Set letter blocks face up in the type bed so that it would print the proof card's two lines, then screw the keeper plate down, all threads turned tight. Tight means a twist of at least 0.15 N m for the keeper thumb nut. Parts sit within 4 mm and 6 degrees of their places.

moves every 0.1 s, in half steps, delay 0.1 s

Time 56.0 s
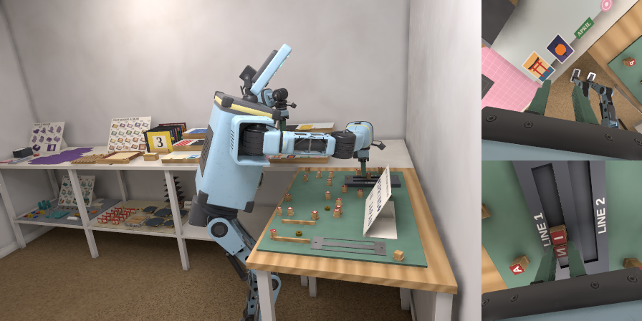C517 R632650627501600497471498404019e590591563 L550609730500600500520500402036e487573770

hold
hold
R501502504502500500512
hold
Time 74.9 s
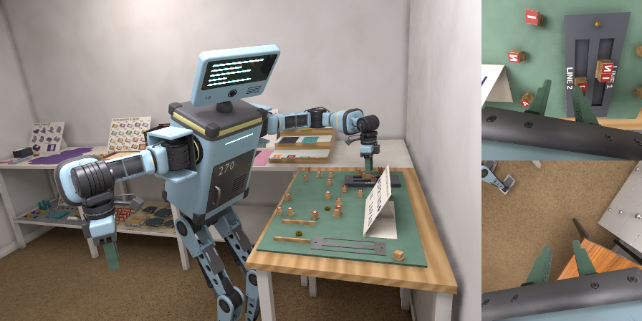C517 R412609423500600500535500406036e370573485 L625636600502600500566499575036e589583668

L408502397500588502500e521502435
L406500398500588502500e519504427
L407500400500586502500e516506418
L408504397500586500500e512508410
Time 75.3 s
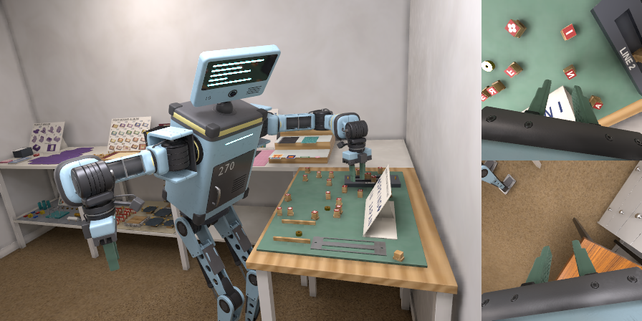C517 R412609423500600500535500406036e370573485 L604636578501600500598499518036e594583651

L411514399500586500500e507512403
L420518411500578500500e500512409
L437520431500560502500e496512429
L460516456499538502500e497508453
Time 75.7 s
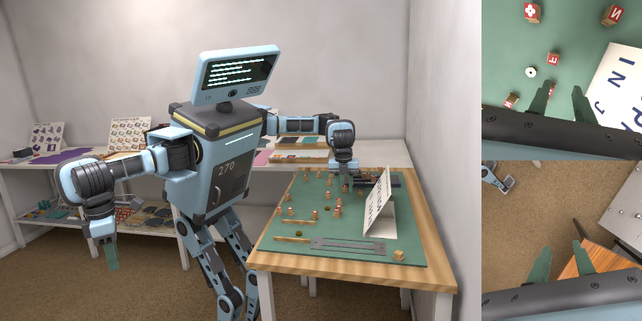C517 R412609423500600500535500406036e370573485 L586639557501600500591500458036e594586632

L483510482
hold
L500500502500500500500
hold
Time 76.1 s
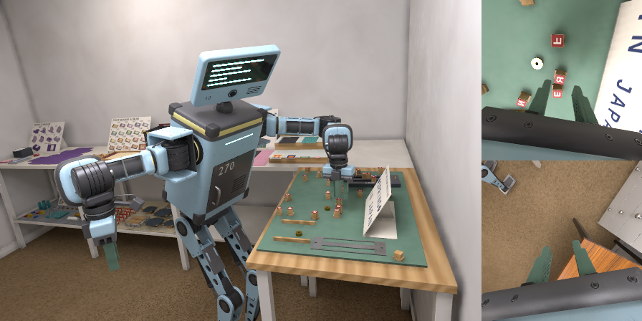C517 R412609423500600500535500406036e370573485 L583641553500600500585500448036e594586630

hold
L499526502
L495552503
L495558503
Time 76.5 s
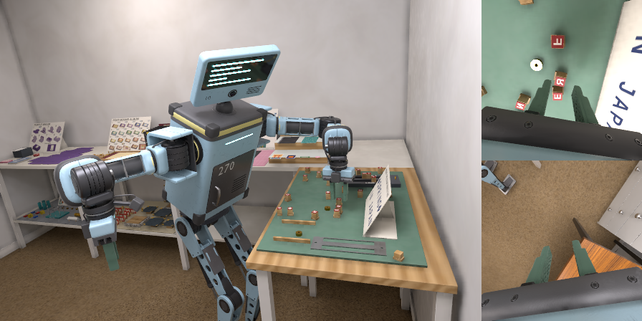C517 R412609423500600500535500406036e370573485 L582647554500600500585500448036e593589630

L498548500
L500530500
hold
hold
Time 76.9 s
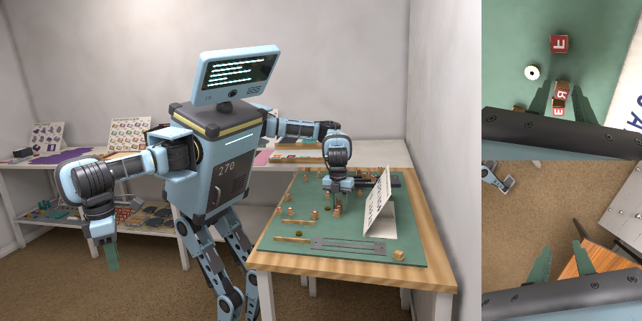C517 R412609423500600500535500406036e370573485 L582653554500600500585500448036e593592630

L500498502500500500464
hold
hold
hold
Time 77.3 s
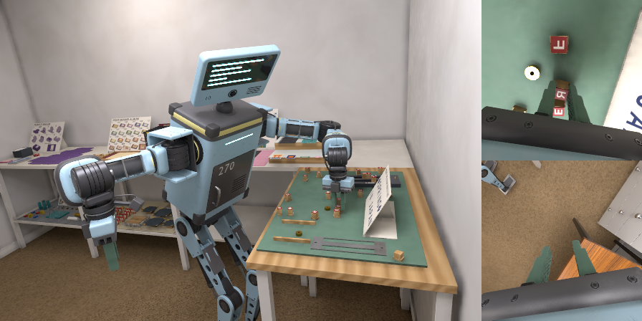C517 R412609423500600500535500406036e370573485 L582653554500600500585500448019e593592630

hold
hold
L502462500
L505424505500502500500
L527420532498516500500
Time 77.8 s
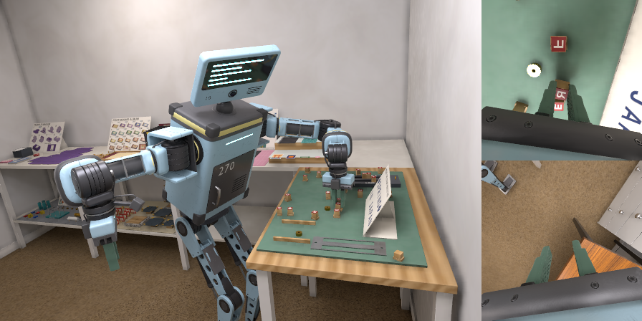C517 R412609423500600500535500406036e370573485 L582645554500600500585500447019e593588631

L553440563496534501500
L575466586494546501500
L585488600494552501500
L588500604494554500500e485488603
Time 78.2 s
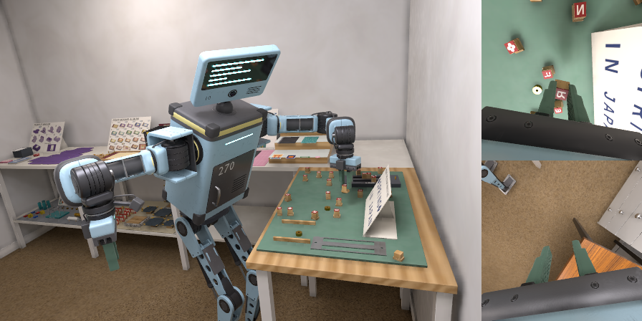C517 R412609423500600500535500406036e370573485 L597636572498600496564498423019e594584651

L589500601496556499500e480486594
L589500601496556499500e477490582
L590502603493556498500e474494577
L590500603493556496500e475492564
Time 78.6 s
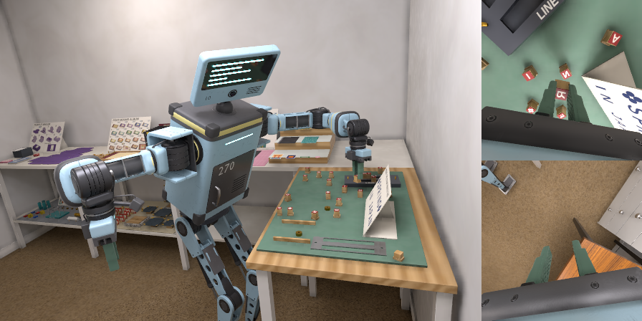C517 R412609423500600500535500406036e370573485 L617636595496600492527494404019e589582670

L588500604493554496500
L587504602493554496500
L584508596495554495500
L569512579495544495500
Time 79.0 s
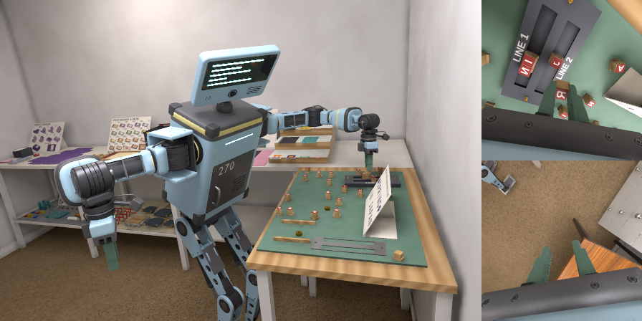C517 R412609423500600500535500406036e370573485 L636637617495599489487488402019e585581678

L549516556497530497500
L526512529499518496500
L511504510500508498500
hold
